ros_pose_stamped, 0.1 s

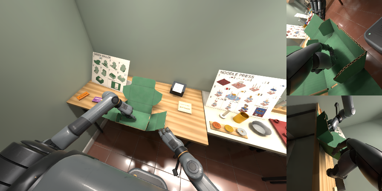R 393 -38 860, 74 12 -66, 26 86 44, 30, tips 17 14 123, 26 76 125, 6 44 75, -13 40 67. L 456 254 818, 18 6 -98, -3 100 6, 0, tips 35 -78 94, 30 -112 120, 6 -40 65, -13 -38 60. Head 18 47. Camera 123 25 1454, 65 21 -73, 31 -95 0
right_pose: {position: {x: 0.3927, y: -0.0382, z: 0.8602}, orientation: {x: 0.214, y: 0.886, z: 0.158, w: 0.379}}
right_gripper: {position: 0.0295}
right_thumb: {thumb_x: 0.0169, thumb_y: 0.0142, thumb_z: 0.1234}
right_index: {index_x: 0.0262, index_y: 0.0765, index_z: 0.1247}
right_middle: {middle_x: 0.0056, middle_y: 0.0440, middle_z: 0.0747}
right_ring: {ring_x: -0.0131, ring_y: 0.0401, ring_z: 0.0669}
left_pose: {position: {x: 0.4557, y: 0.2538, z: 0.8181}, orientation: {x: -0.012, y: 0.995, z: 0.030, w: 0.092}}
left_gripper: {position: 0.0000}
left_thumb: {thumb_x: 0.0351, thumb_y: -0.0776, thumb_z: 0.0940}
left_index: {index_x: 0.0297, index_y: -0.1119, index_z: 0.1199}
left_middle: {middle_x: 0.0056, middle_y: -0.0404, middle_z: 0.0647}
left_ring: {ring_x: -0.0130, ring_y: -0.0377, ring_z: 0.0597}
head: {pan: 0.312, tilt: 0.820}

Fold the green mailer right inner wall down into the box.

right_pose: {position: {x: 0.4002, y: -0.0147, z: 0.8820}, orientation: {x: 0.205, y: 0.898, z: 0.212, w: 0.325}}
right_gripper: {position: 0.0304}
right_thumb: {thumb_x: 0.0169, thumb_y: 0.0147, thumb_z: 0.1234}
right_index: {index_x: 0.0262, index_y: 0.0786, index_z: 0.1247}
right_middle: {middle_x: 0.0056, middle_y: 0.0439, middle_z: 0.0745}
right_ring: {ring_x: -0.0131, ring_y: 0.0408, ring_z: 0.0664}
left_pose: {position: {x: 0.4539, y: 0.2556, z: 0.8088}, orientation: {x: -0.009, y: 0.995, z: 0.050, w: 0.089}}
left_index: {index_x: 0.0295, index_y: -0.1064, index_z: 0.1221}
left_middle: {middle_x: 0.0056, middle_y: -0.0405, middle_z: 0.0647}
left_ring: {ring_x: -0.0128, ring_y: -0.0378, ring_z: 0.0596}
